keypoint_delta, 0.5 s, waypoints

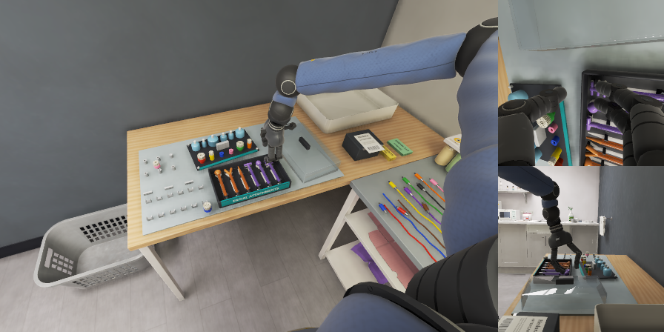R 77 679 728, -9 95 30, 28 31 -91, 45, tips 0 -35 176, 15 33 178, -15 33 179. Camera 759, 0 73 68, 100 0 0

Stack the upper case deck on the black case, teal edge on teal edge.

R501520497493499502500501495t500500500m500500499
